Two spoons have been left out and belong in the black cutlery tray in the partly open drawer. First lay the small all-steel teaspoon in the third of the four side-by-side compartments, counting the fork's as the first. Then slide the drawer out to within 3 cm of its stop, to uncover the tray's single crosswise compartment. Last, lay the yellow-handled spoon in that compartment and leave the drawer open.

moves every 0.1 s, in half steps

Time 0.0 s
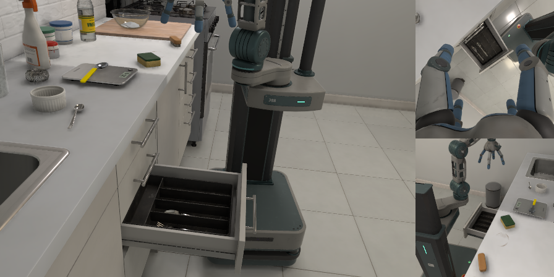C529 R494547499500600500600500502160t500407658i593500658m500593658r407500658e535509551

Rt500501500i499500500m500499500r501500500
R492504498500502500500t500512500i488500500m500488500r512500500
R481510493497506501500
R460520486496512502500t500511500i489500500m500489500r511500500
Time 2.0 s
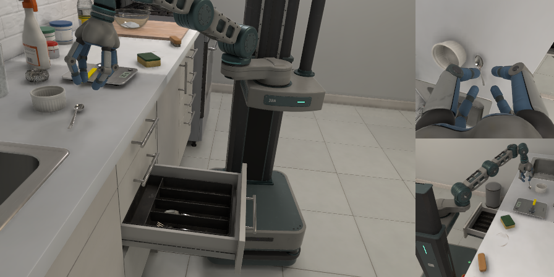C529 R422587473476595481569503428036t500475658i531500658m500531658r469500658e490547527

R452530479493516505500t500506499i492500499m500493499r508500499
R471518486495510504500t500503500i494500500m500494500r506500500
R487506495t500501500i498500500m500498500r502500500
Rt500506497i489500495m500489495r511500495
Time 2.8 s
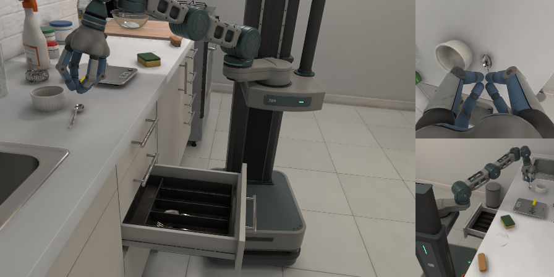C529 R416590471473594480565503424007t500487654i512500652m500512652r488500652e487554524

R485526503498506499500t500494503i506500504m500506504r494500504e487520511
R479540504498508499500e483532513
R474544508497508498500e478538515
R480542502498506499500e484534511
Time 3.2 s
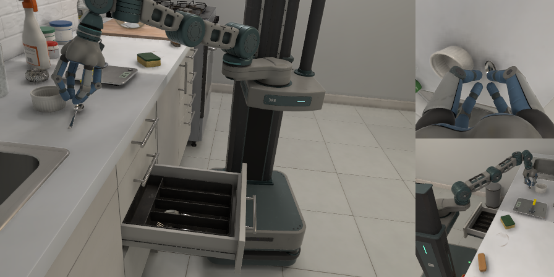C529 R412599472473594481560502420022t500479658i520500657m500520657r480500657e484559525

R487534499498504499500e488522509
R496520500e493512512
R502512504e496502514
R516506512e504494528
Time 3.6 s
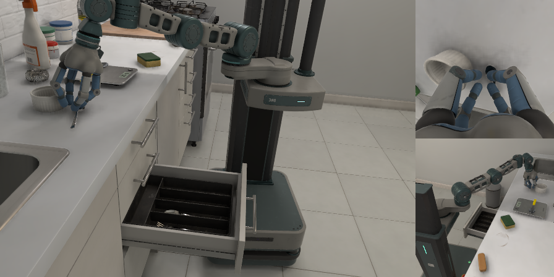C529 R411602472472594481559501420023t500479658i519500657m500521657r479500658e482562528

R532506521e515490546
R542504531i503500501m500501500e523480560
R549502536i505500502e527474560
R551502532i506500502m500501500
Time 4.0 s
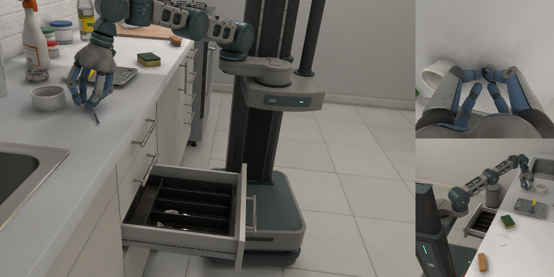C529 R420603479472594481559501420024t500479658i519500657m500521657r479500658e487557539

R547502530i505500502
R533498522i505500502
R516494512i505500502
R505484503i504500502
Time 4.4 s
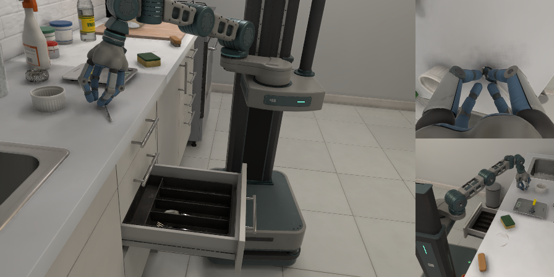C529 R426602482472594481560501420024t500479658i523500658m500522657r479500658e491556546

R502472501i502500501
R502474501i499500500
Ri497500499
R500498500
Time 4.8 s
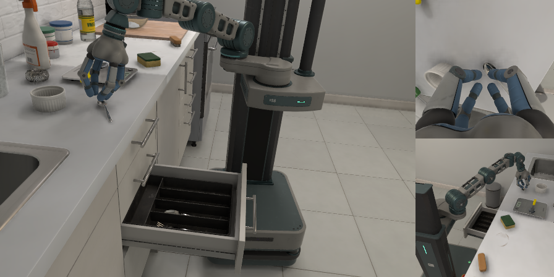C529 R426598482473594481560501420024t500479658i522500658m500522657r479500658e492553545

Ri498500499
hold
R500500500501498498500t500492500i507500500m500508500r492500500
R503496502507496492500t500480500i520500500m500520500r480500500
R506494506512492488500
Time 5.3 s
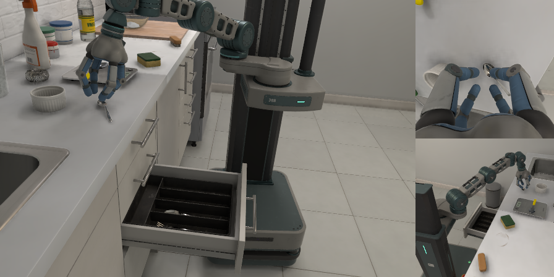C529 R426598483476596483561501421047t500467658i532500658m500532658r469500658e491552544

R510492506515488483500r486500500
R511490509517486480500
R511490509518484478500
R510492506518486481500
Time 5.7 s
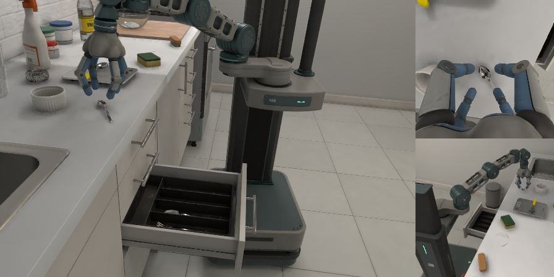C529 R429596485492599493570501428064t500459658i541500658m500541658r459500658e487547537

R507492504515488483500
R509494505513492486500e507482456
R507498509507496492500e508490475
Re508492491
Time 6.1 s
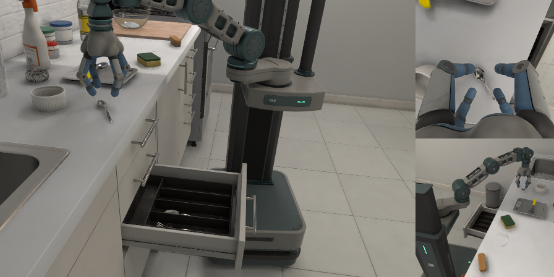C529 R431595486500600500574500432064t500459658i541500658m500542658r459500658e488542528

hold
hold
hold
R497502501502490501500
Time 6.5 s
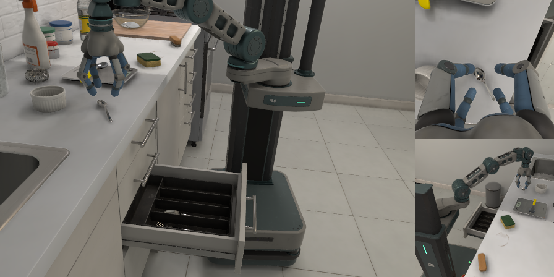C529 R431595486500600500574500432064t500459658i541500658m500542658r459500658e489542527

R496508500502480501500
R494512499500472500500
R495516497500468500500
R496518495500464500500
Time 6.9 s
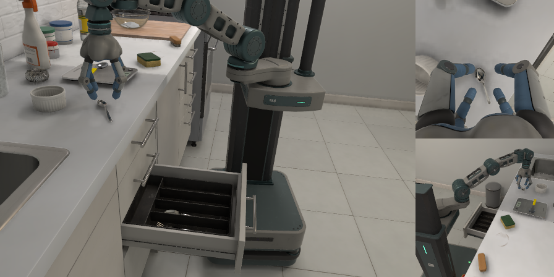C529 R430598486500600500586500450064t500459658i541500658m500542658r459500658e487544528

R493518496500466500500
R493522496500470500500
R493526496500476500500
R495526497500486500500
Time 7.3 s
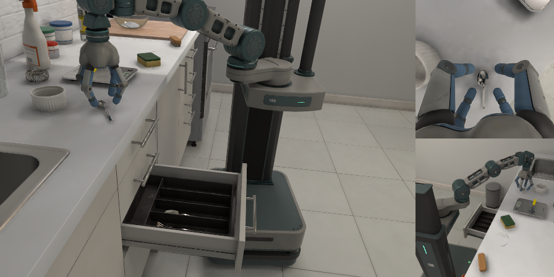C529 R428602485500600500595500468064t500459658i541500658m500542658r459500658e485547528

R497524498e488512512
R501516498e490508513
R499506502
hold
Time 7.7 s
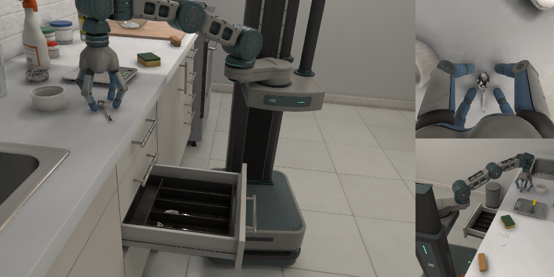C529 R428605485500600500595500469064t500459658i541500658m500541658r459500658e483550529

hold
hold
R502502501t500506500i494500500m500495500r505500500
hold
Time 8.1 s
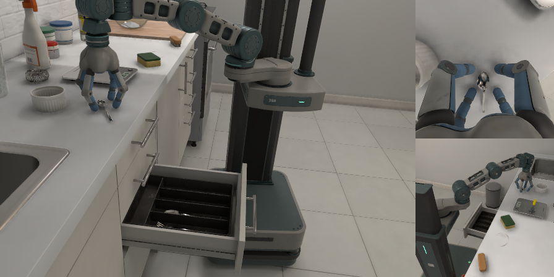C529 R428605485500600500595500469059t500461658i539500658m500540658r460500658e483549530

R502502501m500495500r506500500
Rt500506500i494500500m500495500r506500500
Rt500506500i494500500m500495500r505500500
Rt500506500i494500500m500495500r505500500
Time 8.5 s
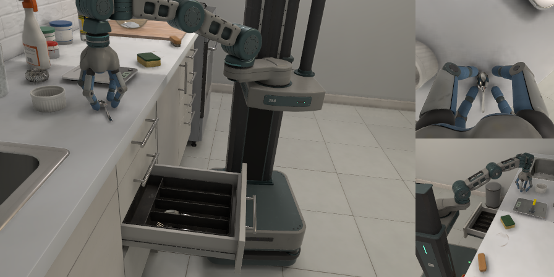C529 R428605485500600500595500469046t500469658i533500658m500534657r466500658e483550530

Rt500506500i494500500m500495500r506500500
Rt500506500i494500500m500495500r506500500
Rt500506500i494500500m500495500r506500500
Rt500506500i493500499m500495500r506500500
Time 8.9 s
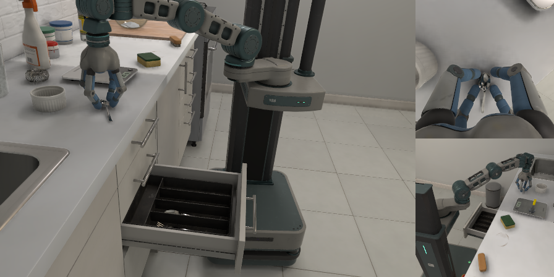C529 R428605485500600501595500469034t500476658i530500658m500528657r472500658e483550530

R499504497t500506500i493500499m500495500r506500500
Rt500506500i493500499m500495500r506500500
Rt500502499i498500499m500498499r502500499
Rt500506497i490500496m500490496r510500496
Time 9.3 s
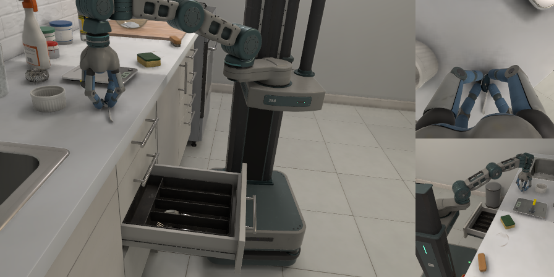C529 R428605485500600500595500469024t500481657i524500657m500524657r477500657e483550530

Rt500510494i483500492m500484492r517500492
Rt500513493i479500490m500480490r521500490
Ri485500492r515500492
Rt500507497i489500495m500491496
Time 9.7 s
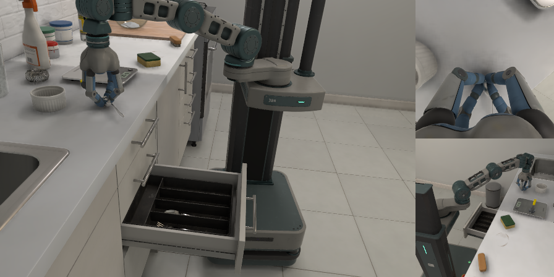C529 R428605485500600500595500469006t500488654i513500653m500513652r486500654e482550530

Ri490500495
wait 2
R505484503
R512468507
R519454511500502500500
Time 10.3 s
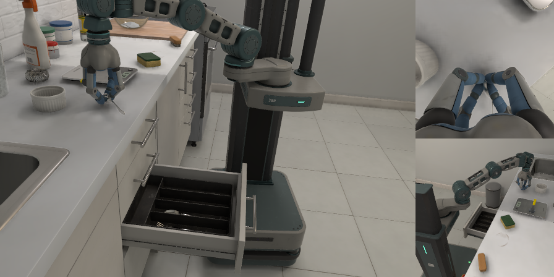C529 R429602485500600500595500469006t500488654i513500653m500513653r486500654e484547531

R525454512500504500500
R536464510500510500500
R546476508500516500500
R556484512498522499500e525482549
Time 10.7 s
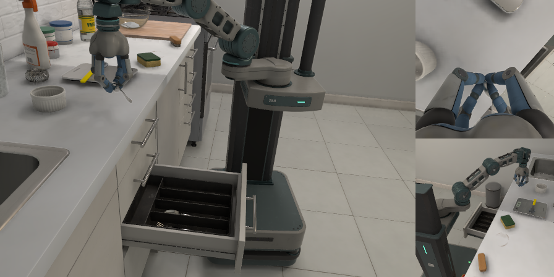C529 R436594487499600500593501462006t500488654i513500653m500513653r486500654e487540537

R568490510499528497500
R582494511501532498500i490499494m499493496r513499493
R587496507500534500500i490499494m499493496r513499493
R590494509500536500500i490499494m499493496r513499493
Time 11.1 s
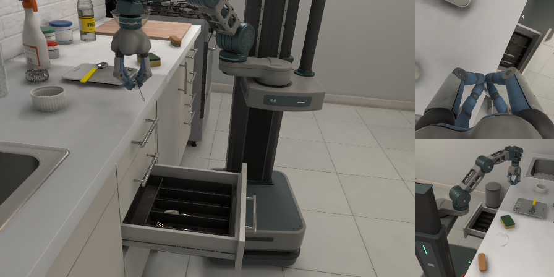C529 R452593489500600500582500443006t500488654i513500653m500513653r486500654e497532546

R592492510501538498500i490499495m499493497r513499493
R593494508501538498500i491498495m499493496r513498493e538502538
R591494507501538498500i491498495m499493496r513498493e536512537
R591492511501538498500i490498494m499493496r513498492e539496532
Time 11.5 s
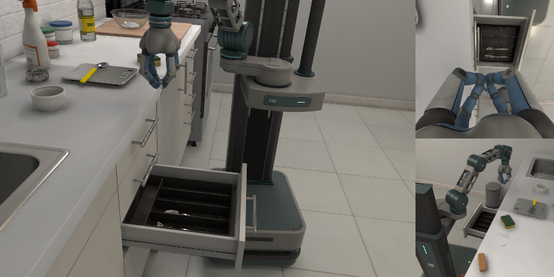C529 R471591491499600500563500422006t500488654i513500653m500513653r486500654e507529554

R591492507501536498500i490498495m499493497r513498493e542476531
R592496505501536498500i490498495m499493497r513498493e542478531
R590496509499538497500i491498495m499493496r513498492e537482528
R585498508501538498500i490498494m499493496r513498492e536484526
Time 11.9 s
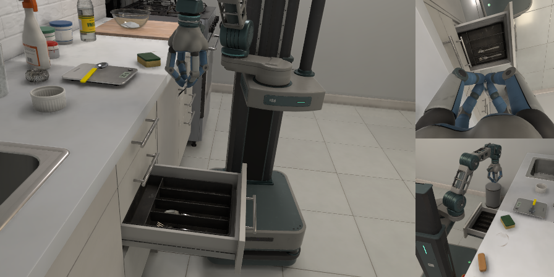C529 R490590493500600500539500408006t500488654i513500653m500513653r486500654e516524560

R578506509501538498500i490498494m499493496r513498492e532486524
R572514508500538500500i490498494m499494496r513498492
R564522510500538500500i491498495m499494496r513498492
R555530509499538497500t500507496i491497495m498494496r513498492
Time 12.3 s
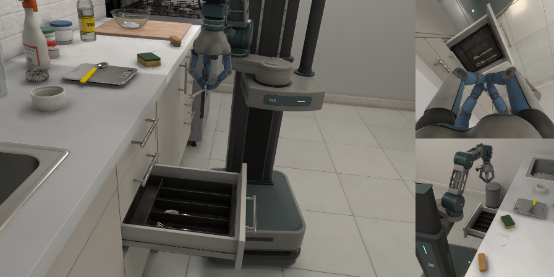C529 R506593495499600500513500401006t500488654i513500653m500513653r486500654e523521564

R546540508499538497500i491497495m498494497r513497493
R539546509501538498500i491497495m498494497r513497493
R533556510500538500500i490497495m498494497r513497492
R526564511500538500500i490497495m498494497r513497492
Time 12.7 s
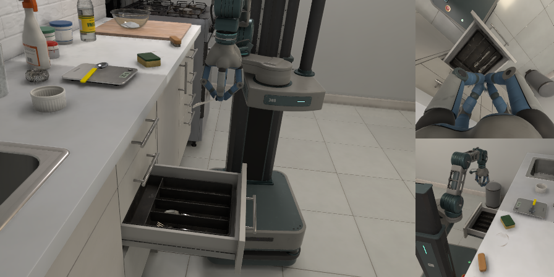C529 R514601496500600500488500401006t500488654i513500653m500513653r486500654e527521566

R516572512500538500500i491497495m498494497r513497492
R510580511498538499500i490497494m498494497r513497492
R504586509498538499500i490497494m498494497r513497492
R501588510500536500500i490497494m498494497r513497492e500526484
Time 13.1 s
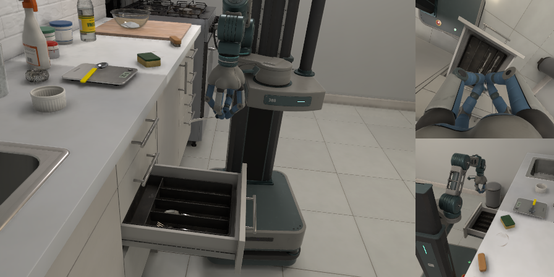C529 R517619499500600500458500409005t500488654i513500653m500513653r486500653e527524564

R501590510500536500500i491497495m498494497r513497492e501534482
R500590512498538499500i491497495m498494497r513497492
R502588513498538499500i491497495m498494497r513497492
R501590510500538500500i491497495m498494497r513497492
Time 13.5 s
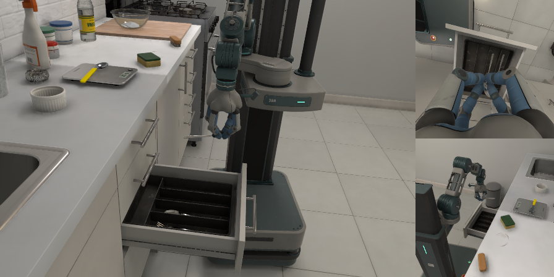C529 R517638501500600500435500424005t500488654i513500653m500513653r486500653e527531559

R501592510500538500500i491497495m498494497r514497492
R501594510498536499500i491497495m498495497r514497492e496552475
R501600510499532497500i491497495m498495497r514497492
R502606508499528495500t500507496i491497495m498495498r514497492
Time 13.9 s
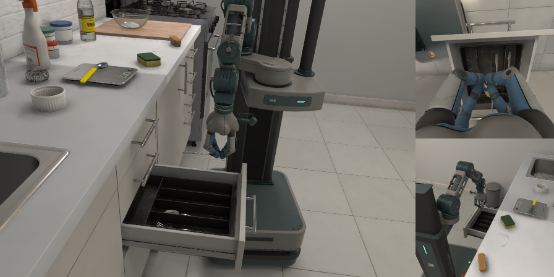C529 R517659504501600501417501444005t500488654i513500653m500513653r486500653e526542553

R500610504499520490500i491497495m498495498r514497492
R498610503498514487500i491497495m498495498r514497492e471580474
R499604502496506486500i491497495m498495498r514497492
R499592502496502486500i491497495m498495498r514497492
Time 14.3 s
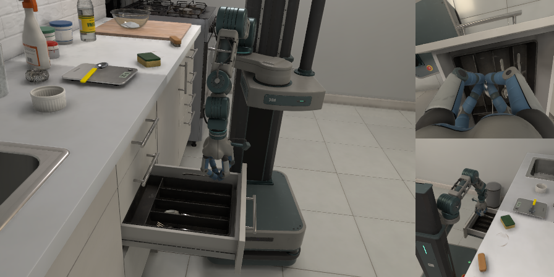C529 R518682504509600500412508454005t500488654i513500653m500513653r486500653e520558546

R498570499495500488500i491496495m498495498r514497492
R498546499498498492500i491496495m498495498r514497492
R500522500498498496500i491496495m498495497r514496492
Ri491496495m498495497r514496492
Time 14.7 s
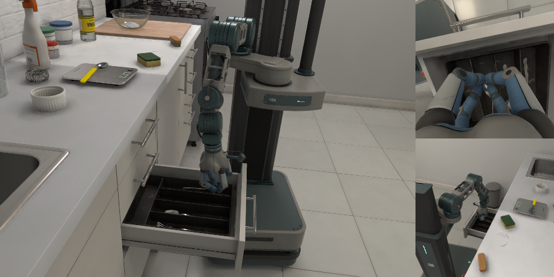C529 R518693504516599499413513453005t500488654i513500653m500513653r486500653e515567543

Ri491496495m498495497r514496491
Rt499508496i491496496m498495498r514496492
Ri491496496m498495498r514496492
R500508500i491496495m498495498r514496492
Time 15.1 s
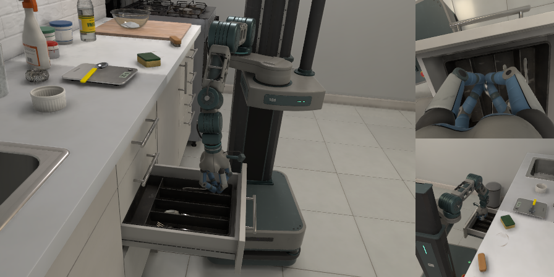C529 R518693504516599498413513453005t500489654i514500654m500513653r486500653e515567543

R500522500i490496495m498495498r514496492
R502538501t500505497i492496496m498498499r511496493
R503548499t500503499i496497498m498501501r509497496
R503550502t500499501i497500498m500495497r505500498
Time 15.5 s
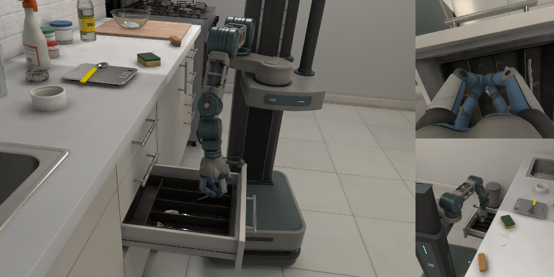C529 R518700504516599498413513453004t500491652i512500653m500514654r487500653e515573541

R503540499t500501500i495500497m500493496r507500497
R502532501t500502498i492500495m500491494r509500495
R500526500t500504497i490500494m500489494r511500493e500530504
R500520500
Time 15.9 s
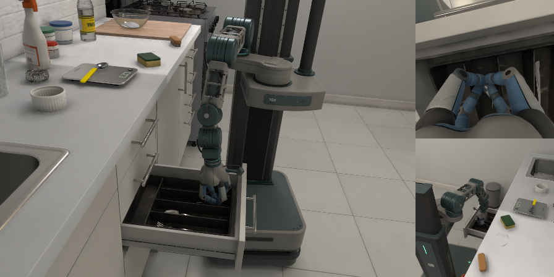C529 R518707504516599498413513453003t500491653i512500653m500513652r487500654e514579539

Rm500491496
Rt500501499i494500496m500494497r508500495
Rt500500501i497500498m500497499r505500497
hold
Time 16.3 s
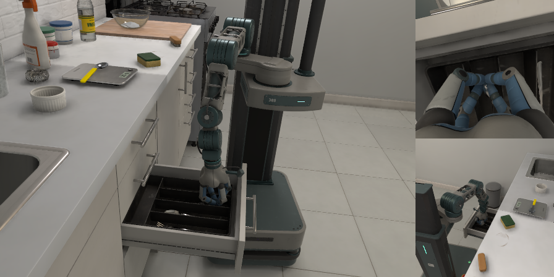C529 R518708504515599498413513453004t500490653i512500653m500513653r486500654e515581540

Ri498500499m500498499r505500498
Rt500500499i499500499m500499499r502500499
R497496501t500499499i501500500m500501500r499500500
R497494501t500497499i503500500m500503500r497500500
R500492500t500495500i505500500m500505500r496500500
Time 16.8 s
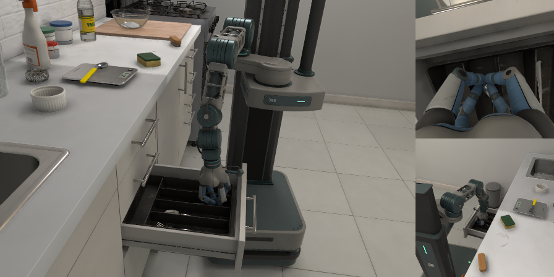C529 R518708504515599498413513453007t500489653i514500653m500515653r484500654e514580540

R500492500i504500500m500504500
R498488499t500496501
R496476500t500493502i505500502m500504502r496500501
R495466501t500492503i507500503m500505503r494500502
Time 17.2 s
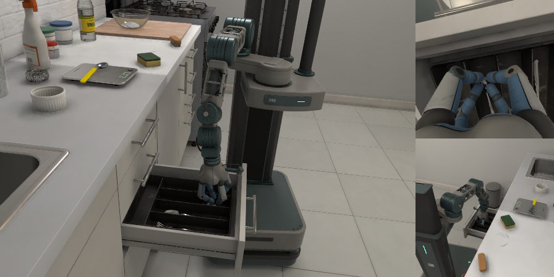C529 R518705504516599498413513453017t500483654i518500653m500519653r481500654e514577540

R497474501t500492503i507500504m500506504r494500503
Rt500494503i506500503m500505503
Rr497500502
Rm500502501
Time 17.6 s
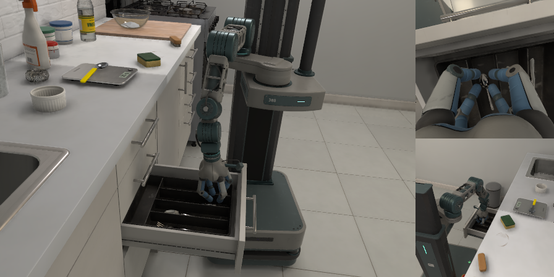C529 R517701504516599498413513453032t500474658i525500657m500525657r475500657e514575541

hold
R500492500501498503500t500488500i512500500m500513500r488500500
R500478500500494504500t500487500i513500500m500514500r487500500
R502458501501488510500m500512500
R503434499501484514500i506500500r494500500
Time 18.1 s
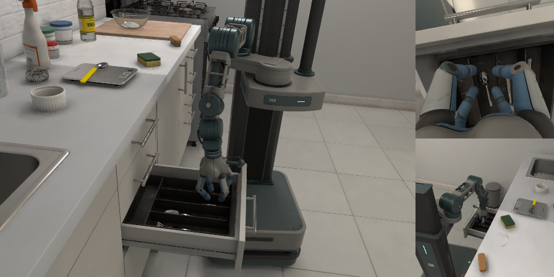C529 R517697505512599499414510449055t500463658i536500657m500537657r464500658e517570541

R523424497502480517500e553432517
R550426494502480517500
R577446492502484513500
R593474487500492507500e564464475
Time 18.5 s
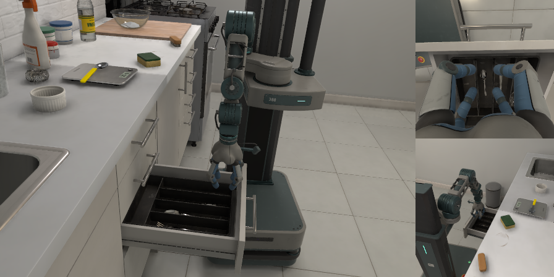C529 R526682503501600500421501438058t500461658i539500657m500539657r461500658e529557543

R589502490e552484463
R570520492e538504462
R541532496e523524472
R520542498e511532481
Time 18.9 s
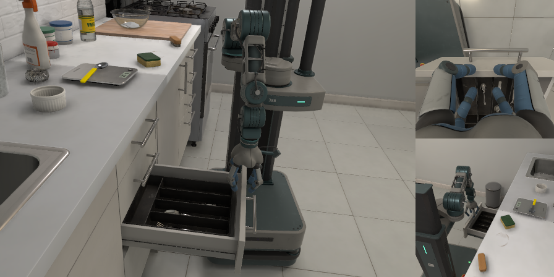C529 R541685502499600500422500438059t500461658i539500657m500539657r461500658e538557536

R507544500e504536486
R503538499
R500526500
hold
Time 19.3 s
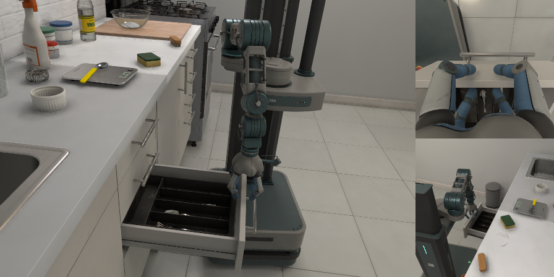C529 R542693502500600500422500438059t500461658i539500657m500539657r461500658e538563534

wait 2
R500500500
Rt500506500i495500500m500494500r506500500
Rt500512500i489500500m500488500r512500500
Rt500513500i489500500m500488500r512500500
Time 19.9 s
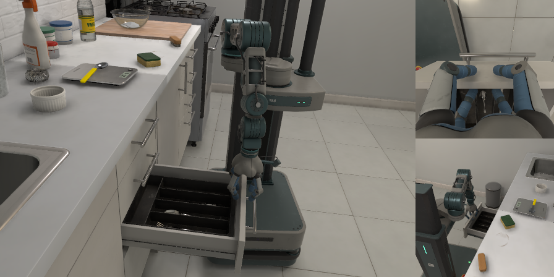C529 R542694502500600500422500438049t500466658i535500657m500535658r466500658e538564533

Rt500513500i488500500m500488500r513500500
Rt500506500i488500500m500489500r511500500
Rt500506500i493500500m500495500r502500500
Rt500500499i495500500m500501499r499500499
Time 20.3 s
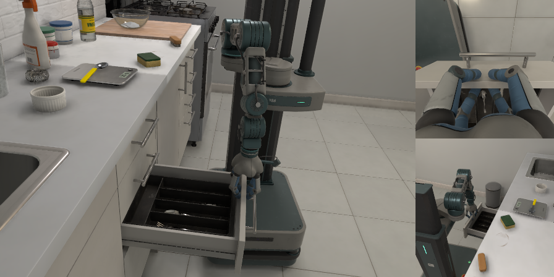C529 R542694502500600500422500438029t500477658i523500658m500525659r475500659e538564533

Rt500510495i489500494m500486493r515500493
Rt500518491i477500487m500473486r529500485
Ri477500487m500473486
Rt500517492i477500487m500473486r527500485
Rt500517491i476500486m500472485r529500484
R503498499t500520489i472500483m500469482r532500481
